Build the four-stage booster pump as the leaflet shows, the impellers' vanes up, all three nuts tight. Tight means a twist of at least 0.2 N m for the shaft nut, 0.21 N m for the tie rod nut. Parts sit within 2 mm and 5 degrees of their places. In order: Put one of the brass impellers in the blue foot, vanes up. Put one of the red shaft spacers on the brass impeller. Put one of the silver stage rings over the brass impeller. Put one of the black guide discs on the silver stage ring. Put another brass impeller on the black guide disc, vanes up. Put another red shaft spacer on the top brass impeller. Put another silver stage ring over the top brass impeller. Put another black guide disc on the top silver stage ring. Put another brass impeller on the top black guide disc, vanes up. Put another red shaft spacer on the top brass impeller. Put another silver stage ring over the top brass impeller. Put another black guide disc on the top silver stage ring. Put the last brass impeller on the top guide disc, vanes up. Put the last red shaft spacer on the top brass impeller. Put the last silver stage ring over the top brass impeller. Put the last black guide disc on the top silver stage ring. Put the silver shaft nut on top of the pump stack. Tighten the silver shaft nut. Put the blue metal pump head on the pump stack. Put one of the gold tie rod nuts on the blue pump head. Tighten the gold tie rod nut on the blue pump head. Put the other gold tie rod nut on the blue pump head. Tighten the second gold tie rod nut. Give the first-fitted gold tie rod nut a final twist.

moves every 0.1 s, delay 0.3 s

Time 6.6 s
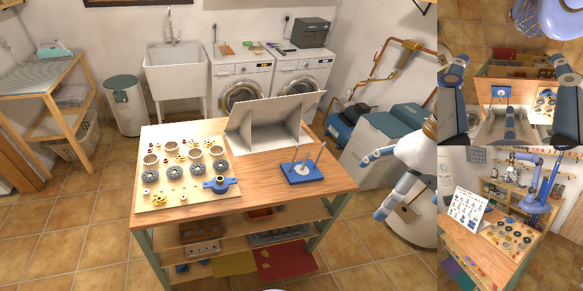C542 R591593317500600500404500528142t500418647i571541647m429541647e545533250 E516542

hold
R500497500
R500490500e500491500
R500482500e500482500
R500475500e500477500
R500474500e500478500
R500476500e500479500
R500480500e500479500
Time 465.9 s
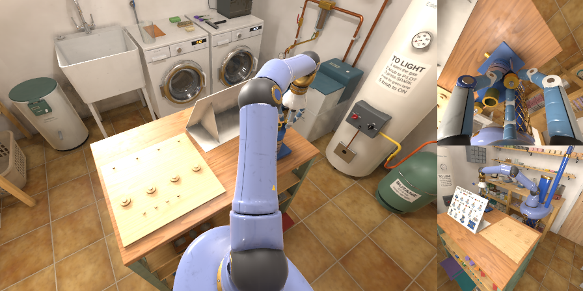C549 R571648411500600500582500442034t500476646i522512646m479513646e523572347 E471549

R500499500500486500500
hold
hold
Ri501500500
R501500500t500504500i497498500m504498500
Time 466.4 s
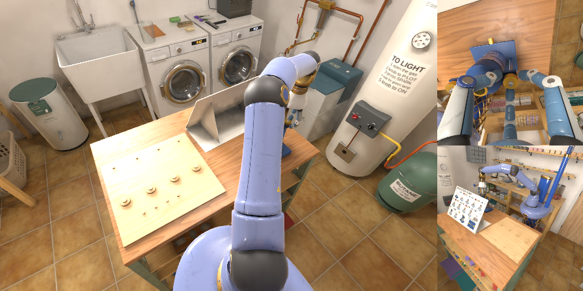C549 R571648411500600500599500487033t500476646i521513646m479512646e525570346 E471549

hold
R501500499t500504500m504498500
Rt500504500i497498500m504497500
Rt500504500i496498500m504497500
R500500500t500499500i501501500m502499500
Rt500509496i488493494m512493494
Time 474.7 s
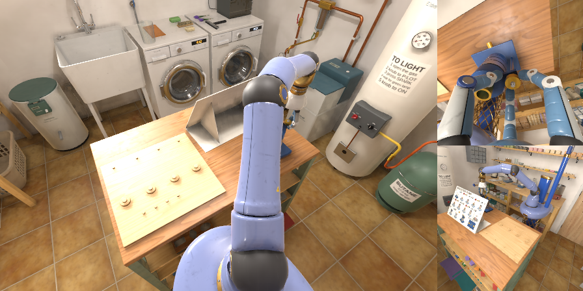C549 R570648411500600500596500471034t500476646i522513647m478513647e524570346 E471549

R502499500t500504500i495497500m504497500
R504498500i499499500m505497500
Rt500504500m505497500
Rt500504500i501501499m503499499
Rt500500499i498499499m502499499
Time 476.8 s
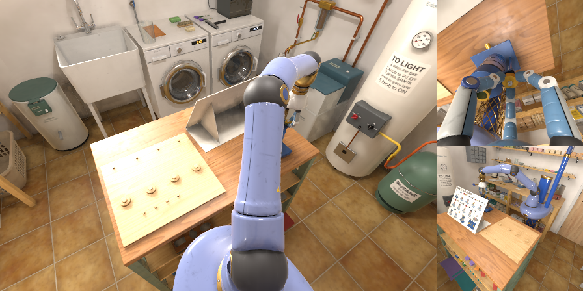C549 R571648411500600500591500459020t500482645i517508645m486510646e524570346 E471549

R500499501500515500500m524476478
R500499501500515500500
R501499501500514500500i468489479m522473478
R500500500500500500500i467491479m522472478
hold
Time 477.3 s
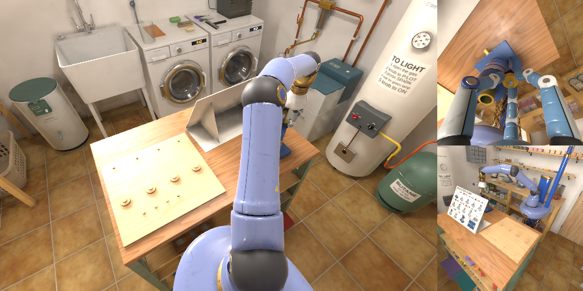C549 R571648411500600500579500439020t500482645i518506645m488513645e524571347 E471549

Ri466492480m522471478
hold
hold
R501500500500502500500
R501500500500506500500i466490478m527486481
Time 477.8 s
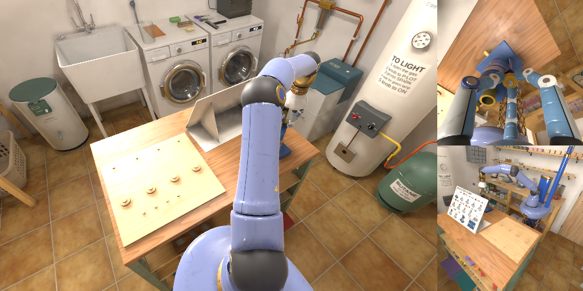C549 R571648411500600500577500436020t500482645i518506645m487511646e523571347 E471549

R502500497499511500500t500520488i468486477m522505489
R500500494499510500500i472486479
R500500494499507500500t500517490i473482479
R499501494499506500500m521503489
R499501494499505500500t500515491i472482478
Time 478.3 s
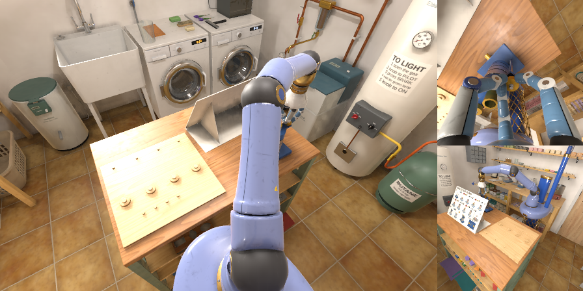C549 R571648412500600500571500429013t500488642i513511645m492489638e523572346 E471549

R499501494499505501500m521503488
R499501494499505501500
R499501494500508500500
R499501495500511500500
R498501495499508500500i470486478
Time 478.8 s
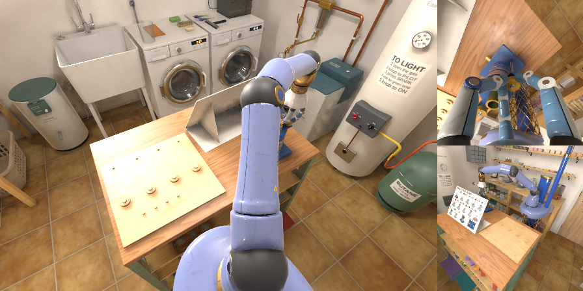C549 R571648412500600500564500423012t500489642i515509645m492489638e523572347 E471549

hold
R498501495499501500500i469488478m521502488
hold
R499499499500500500500t500516490m522503489
Ri469488479
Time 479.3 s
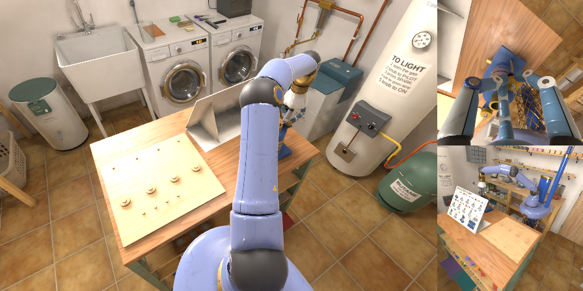C549 R571648412500600501555500416013t500488643i515507645m491489638e522572347 E471549

R499499497i470488479
R498500496i472488480
Rt500512493i476489484m520502491
R497501494t500505497i489495494m508500496
R497502493t500499500i500501500m500500501
R497502493t500499500i501501500m499501500
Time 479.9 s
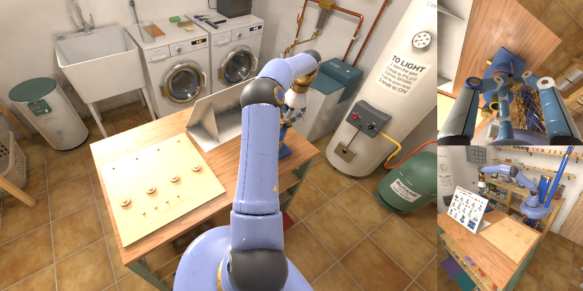C549 R572647413500600501555501416010t500490642i513507645m490490638e523573347 E471549

R497502495498500500500t500500499m498502500
Rt500500499i498502499m498502500
Rt500498499i499503499m496504501
Rt500493502i501505500m489509506
Rt500490503i501505500m488517508
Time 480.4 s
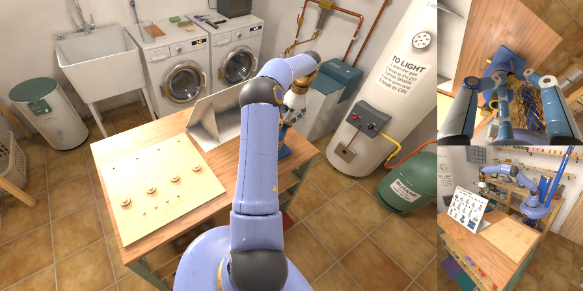C549 R571647412501600500555500416018t500486643i519508646m489490638e522572347 E471549

Rt500490503i501505500m488519507
Rt500496501i501503500m491521505
Rt500500501i501500501m495517503
R500500500500499500500m501505501
R501501500500486500500i500498500m503499500
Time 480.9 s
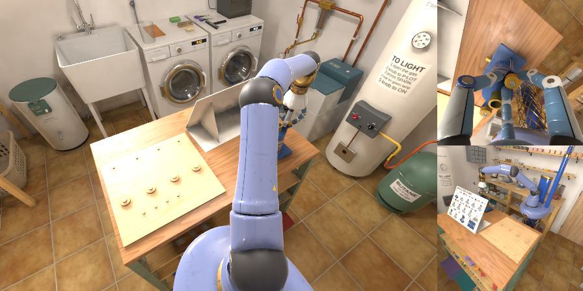C549 R571648411500600500555499416035t500474646i521514646m476508646e522572347 E471549

R501501500501470500500m503497500
R500501500501460500500m504497500
R500500500501456500500m503498500
R500499500500456500500m501498499
R500499500500458500500
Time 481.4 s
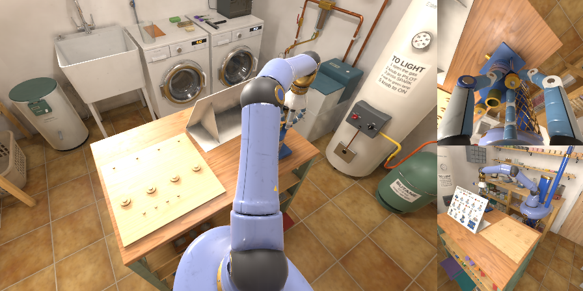C549 R571648411500600500576500435036t500475647i522513646m477515647e524571346 E471549

R501499500500471500500
hold
R500500500500498500500
hold
hold
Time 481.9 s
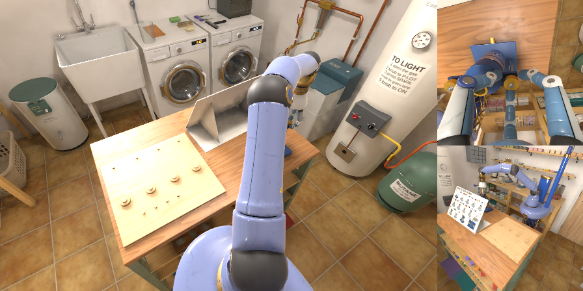C549 R571648411500600500600500494034t500475647i522513646m478513646e527569345 E471549

hold
R502499498t500505500i497498500m503498500
R503499497i496498500
R503499498t500505500m504498500
Rt500505500i496498500m504498500
Rt500500499i496498500m504498500
Rt500500499i498499500m504497500
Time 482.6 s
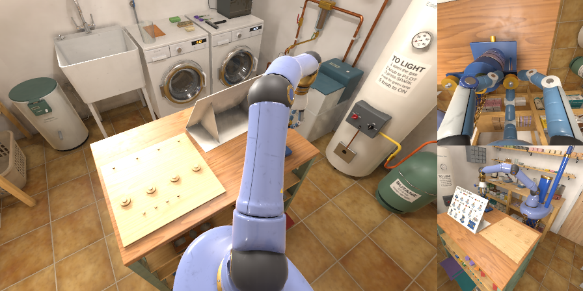C549 R572648411500600500600500495028t500479647i519511646m481512646e527569345 E471549

Rt500507498i495497498m505497498
Rt500518493i482490490m516491491
R500500500500504500500t500526487i472484481m526485482
R500500499500508500500t500522489i475486484m523486485
R501500499500506500500t500523487i473485482m525484482
Rt500525485i470484479m528482479
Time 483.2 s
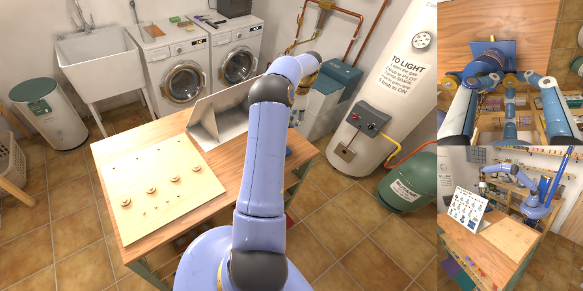C549 R572648411500600500600500494021t500482647i517510646m485510646e527569345 E471549

R501499499500501500500t500526484i469484477m529481477
hold
hold
R501499499500505500500t500526485i469485478m528481478
R501499499500510500500
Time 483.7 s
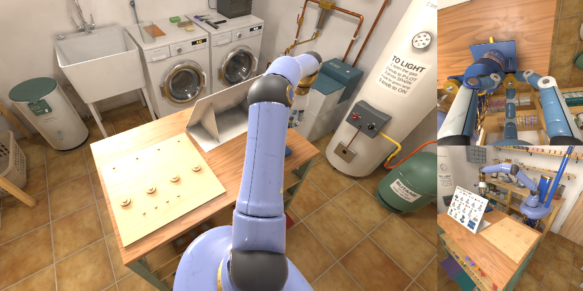C549 R572648411500600500599500487020t500483646i517508646m485510646e527569345 E471549

R501499499500513500500
R501499499500514500500
R501499499500514500500i467488478m527479478
R501499499500513499500
R500499499500513499500i466491478m525477478
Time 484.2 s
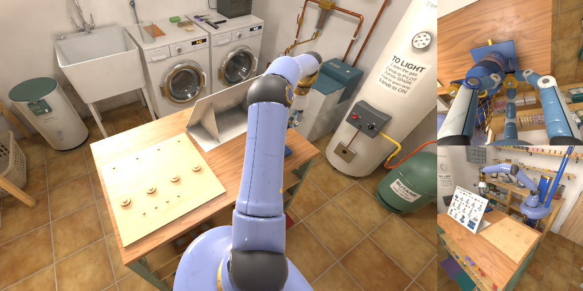C549 R572648411500600500596500473020t500483646i518506646m486511646e526569345 E471549

R501499499500513500500
R501499499500510500500i465493477m523474478
R501499499500507500500
R501499499500506500500i464495478m522472478
R500499499500499500500i463496478
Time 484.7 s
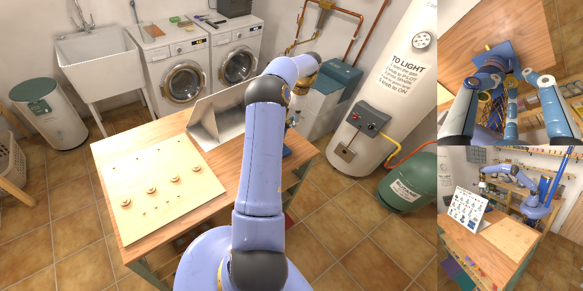C549 R572648411500600500588500452020t500483646i518504645m488514645e525570345 E471549

hold
Rt501525485i463498478m521470477
hold
hold
R500499499500500500500t501525485i463499478m521469477
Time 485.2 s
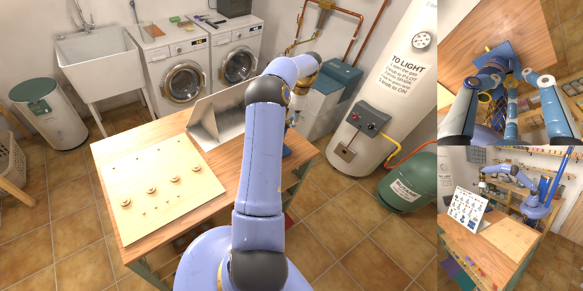C549 R572648411500600500587500451020t500483646i518504645m488513645e525570345 E471549

hold
Rt501525485i463500478m521468477
Rt501525485
Rt501521488i466496480m523473478
Rt500509496i486497494m510490494
Rt500499500i501500500m501500500
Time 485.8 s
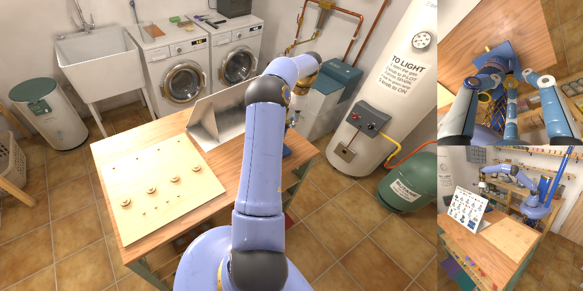C549 R572648411500600500588500452020t500483646i517505645m486513645e525570345 E471549

Rt500499500m499501500
Rt500499500i501501500m498500500
R500500500t500499500i500502500m498500500
Rt500496500i502503500m496501500
Rt500493499i503506500m494501500
Ri503507500m494499500
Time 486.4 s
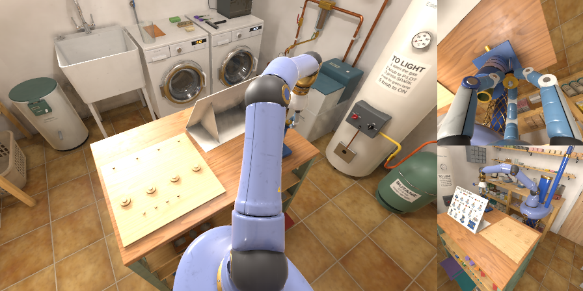C549 R572648411500600500587500451025t500480647i521505646m485514646e525570346 E471549

Rt500497500i501505501m496498501
hold
hold
R500499500i499500500m499500500
R500490500500501500500
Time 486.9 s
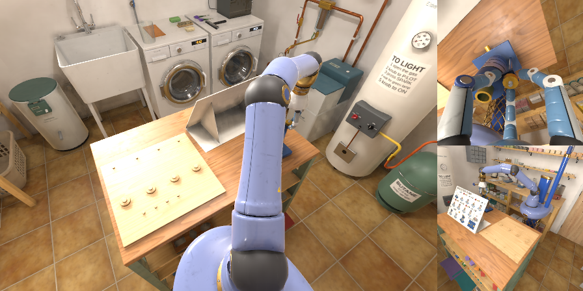C549 R572648411500600500587500451036t500474646i523513647m478513647e525570346 E471549

R500478499
R497472498500497500500
R494472497500492500500
R491481495500484500500
R489492493500477500500
R487499492500473500500
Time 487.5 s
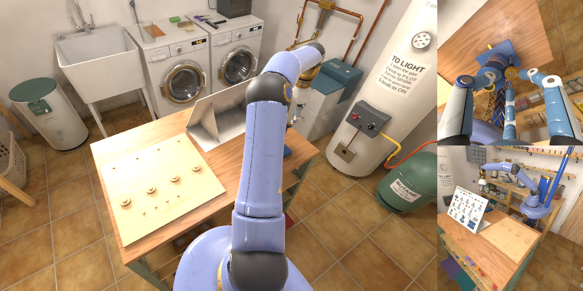C549 R571638410500600500589500455036t500474646i523513647m477513647e525566343 E471549

R486501492500473500500
R486501491500473500500
R486500491500473500500
R486501492500473500500
R486501492500473500500
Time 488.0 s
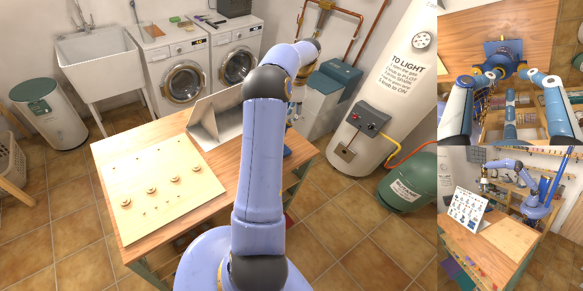C549 R564636406500600501600500499036t500474646i523513647m477513647e522559338 E471549

R487501492500473500500
R486501491499473500500
R486501491499473500500
R486501491500473500500
R486501492500473500500
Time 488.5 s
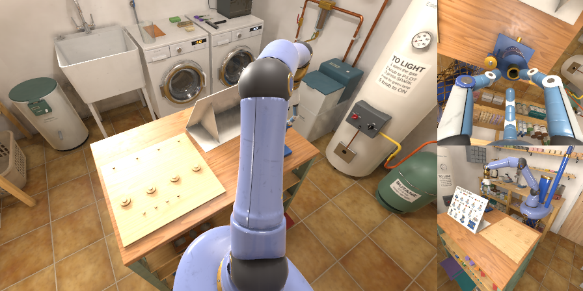C549 R557637402500600500588500547036t500474646i523513647m477513647e520553332 E471549

R486501492500473500500
R488501493500476500500
R490501493500481500500
R494500496500489500500
hold
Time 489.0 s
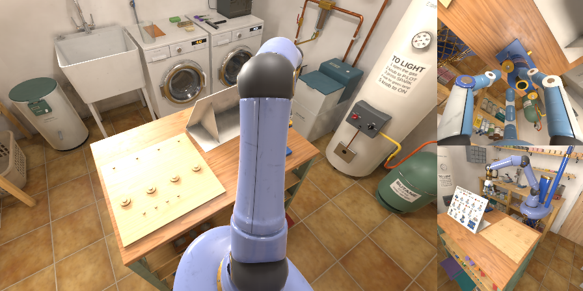C549 R549638398500600500556500583036t500474646i523513647m477513647e519549327 E471549

hold
hold
R500508501500503500500t500501500i499500500m501499500
R500515503500506500500t500503499i495498498m504498498
R500518503500506500500t500501500i499500500m501499500
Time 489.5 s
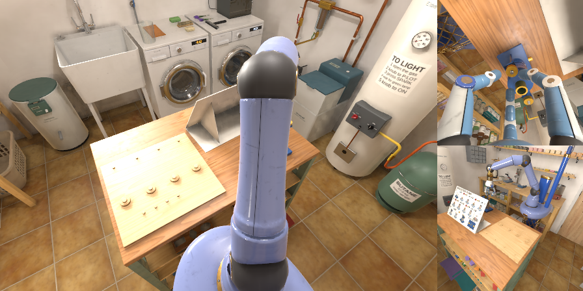C549 R548638397500600500547500588036t500474646i523513647m477513647e518548325 E471549

R500515502500504500500
R500514500
R500512500
R500508500
hold
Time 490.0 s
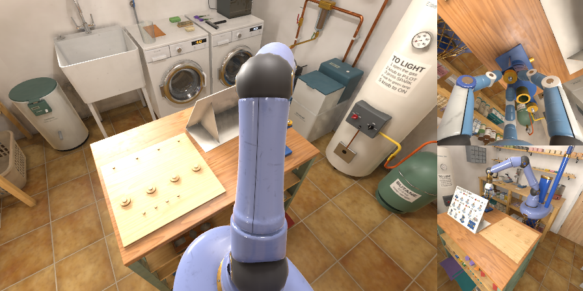C549 R548646398500600500554500584034t500475646i521512647m479512646e518551329 E471549

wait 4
R500499500
hold
hold
hold
Rt500504500i496497500m504498500
R499500500
Rt500504500i495497500m504498500
Rt500504500i495497500m504497500
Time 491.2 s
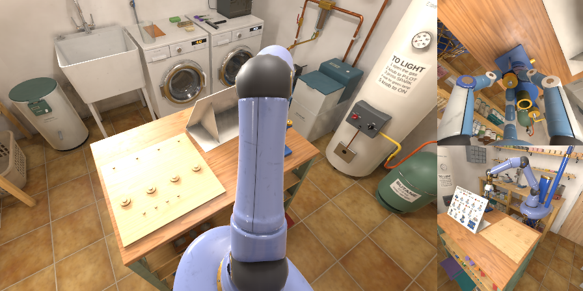C549 R548648398500600500554500584034t500475646i521512647m479512647e518551330 E471549

Rt500504500i499500500m504497500
Rt500503499i494497497m505497498
Rt500511494i483491490m515491491
Rt500515492i478488487m520488487
Rm519489488
Ri480490489
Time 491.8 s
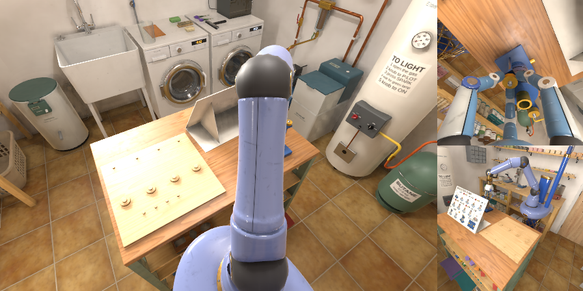C549 R548648398500600500554500584023t500480647i517510647m483510647e518551330 E471549

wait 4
R500499500500503500500
R500499500500507500500
R500499500500507500500
R500499500500504500500
Rt500516492i476490487m521487487
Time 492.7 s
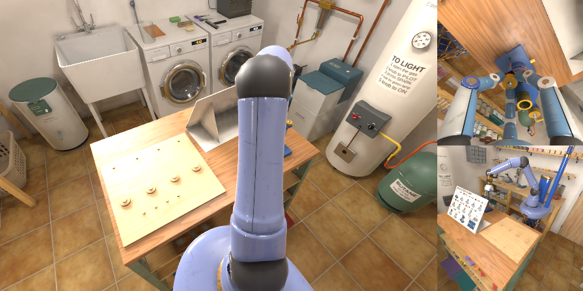C549 R548648398500600500558500582021t500481646i516508646m484510646e518551330 E471549

Rt500518490i474489484m523485484
Rt500520489i471488482m525483482
R500499500500505500500
R500499500500512500500i471489482
R500499499500517500500
R500499499500519500500
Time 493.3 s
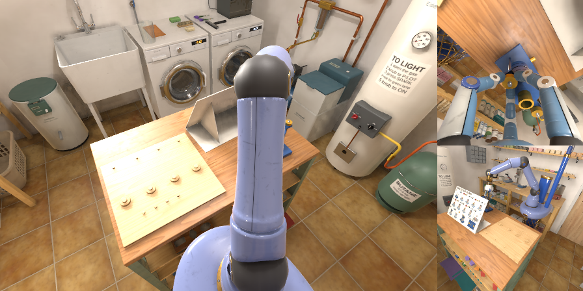C549 R548648398500600500562500578020t500482645i516507646m485510646e517551330 E471549

R500499500500520500500i470491482m523480482
R500499500499520500500
R500499500500520500500i469493482m521477482
R500499500500520500500
R500499500500517500500m519475483
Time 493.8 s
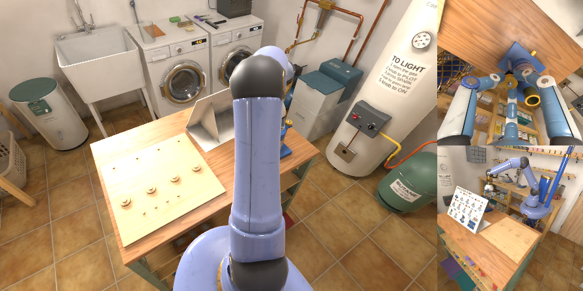C549 R548648398500600500584500554020t500482645i517505646m487514646e515552331 E471549

R500499500500512500500
R500499500500508500500m518474482
R500500500500499500500
hold
Rm517473482
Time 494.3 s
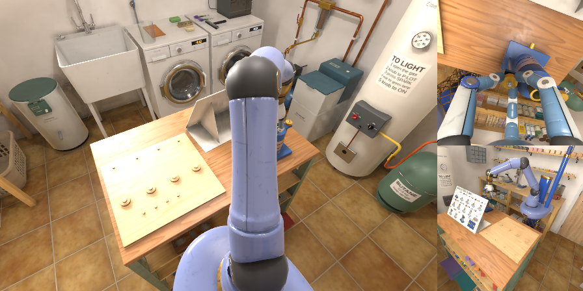C549 R548648398500600500595500531020t500481645i515509646m488513645e514552331 E471549

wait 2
Rt500517492i478491487m516479486
Rt500507497i491496496m507492496
Rt500499500i501500500m499500500
Rt500499500m499500500
Rt500498500i501501500m498500500
Rt500498500i501501500m498500500
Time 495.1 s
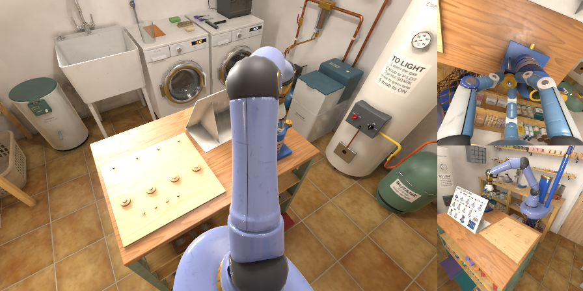C549 R548648398500600500594500535021t500480646i515509646m487513646e514552331 E471549

Rt500497500i502502500m497500500
Rt500499499m497500499
Rt500501499i502501499
Rt500501500i501500500m499500500
Rt500500501i502501500m498500501
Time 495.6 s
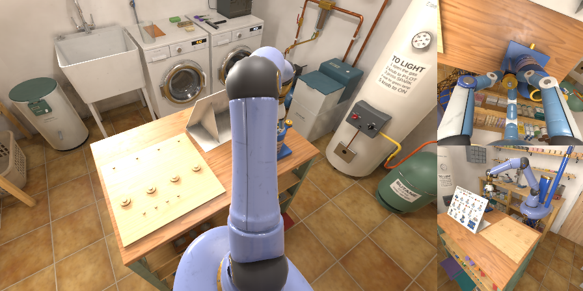C549 R548648398500600500594500534028t500476646i518511646m483514646e514552331 E471549

Rt500499501i503501501m497499501
R500499500500498500500t500498501
R500499500500484500500m498499500
R500500500500467500500i501500500m498499500
R501500500500457500500
R501499500501457500500
R500499500501472500500
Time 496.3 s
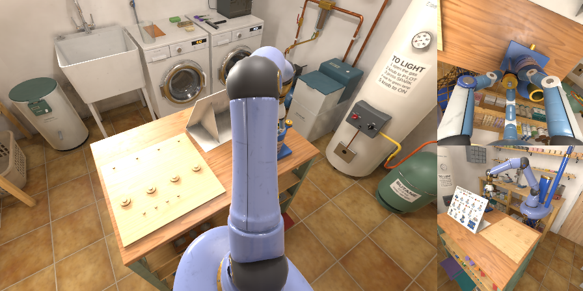C549 R548648398500600500587500548033t500476647i521512647m480513646e516552331 E471549

R500500499500489500500
R500500500
R500500500500500500500
Rt500502500i498499500m502499500
Rt500505500i496497500m504498500
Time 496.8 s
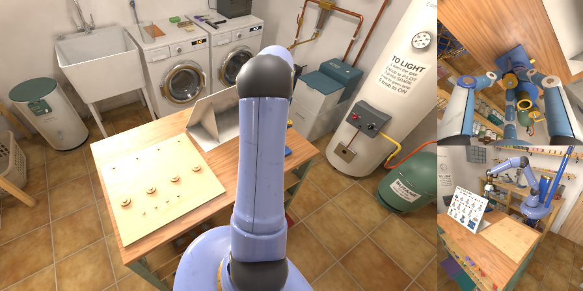C549 R548648398500600500554500584034t500475647i521512647m478512646e519551329 E471549

R500499500t500505500i496497500
Rt500505500i495497500m504498500
Rt500500499i495498500m504498500
Rt500500499i499500499m504498500
Rt500505498i495497497m504498498
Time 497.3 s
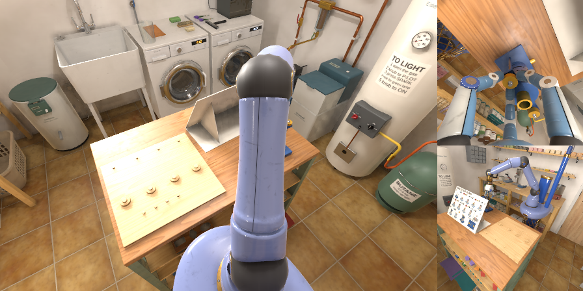C549 R548648397500600500554500584025t500480647i517510647m482510646e519551329 E471549

Rt500515494i484491491m515492492
Rt500520491i477487486m520488487
Rt500518492i478488487
hold
Ri479488487
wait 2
Rt500519490i476486485m522488486
Rt500521489i474485483m525486484
Rt500524487i471483480m527485481
R500499500500504500500
R500499500500508500500
R500499500500507500500t500523487
Rt500518491i476487486m521487487
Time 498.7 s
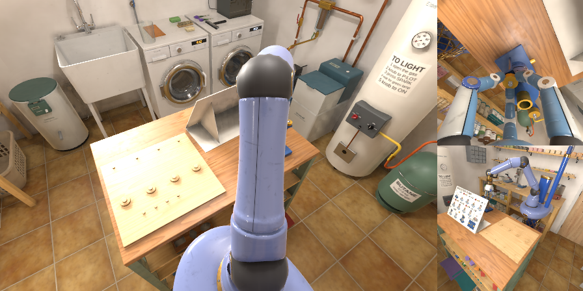C549 R548648397500600500555500583020t500482646i516508646m485509646e518551329 E471549

Rt500516492i478489487m518488488
hold
Rt500517492
R500499500500505500500t500519490i475488484m521486486
R500500500500510500500t500521489i472486482m523485484
R500500500500512500500t500522488i471486481m524484482
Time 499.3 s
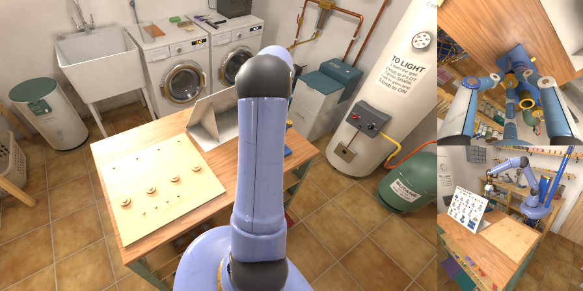C549 R548648397500600500560500580021t500482646i517508646m485510646e518551329 E471549

R501499500500513500500m524483482
R501499500500513500500t500522488i470488481m525482482
R500499500500513500500t500523487i469489480m524481481
R500499500500513500500
R501499500500513500500i469492481m524478481
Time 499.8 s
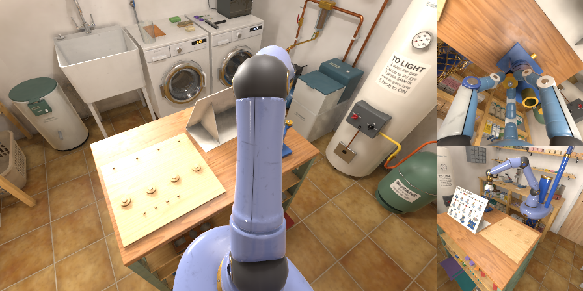C549 R548648397500600500575500566020t500482646i517505646m486511646e517551330 E471549

R501499500500513500500
R501499500500513500500i468494481m522476481
R501499499500513500500i467495481m521475481
R501499499500513500500i467497481m521474480
R501499499500511500500t501522488i466498481m520472480
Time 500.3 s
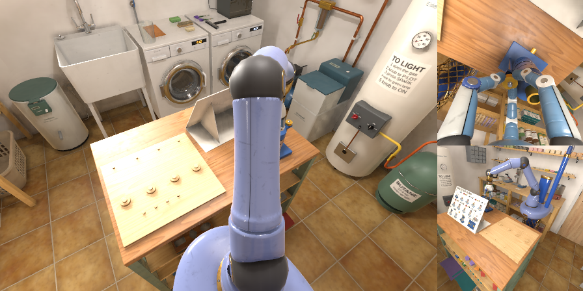C549 R548648398500600500588500547019t500483646i517503646m487513645e515552330 E471549

R501499499500508500500
R500500500500500500500t501522488i466500481m519470480
hold
Rt501522488i465501481m519469480
hold
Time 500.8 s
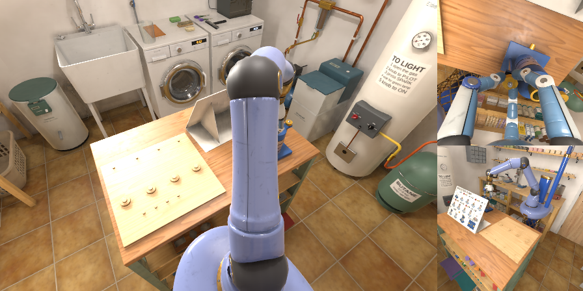C549 R548648398500600500594500535019t500483646i517502645m487514645e515552331 E471549

Rt501522488i465502481m519468479
Rt501521488i466501481m519470479
Rt501510495i483501493m510484492
Rt500499500i500499500m501500500
Ri501500500m500501500
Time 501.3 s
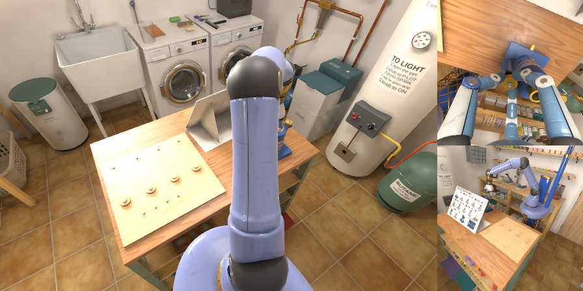C549 R547648398500600500593500537019t500483646i516504645m486513646e515552331 E471549

Rt500499500i501501500m499500500
Rt500499500i501502500m498500500
Rt500497500i501503500m497501500
Rt500490500i508509500m490502500
Rt500485500i514514499m485504500
Rt500486500i513513500m486504500
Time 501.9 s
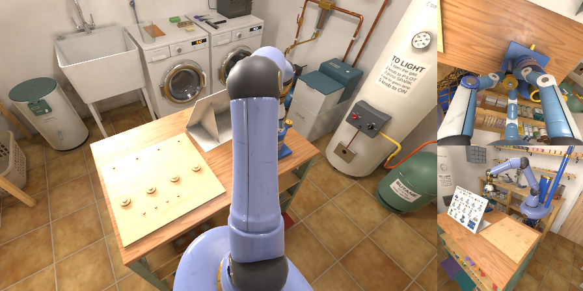C549 R548648398500600500593500536025t500480646i520504646m484515646e515552331 E471549

Ri508508500
Ri503503501
Ri500501501m498500501
hold
Rm499499500
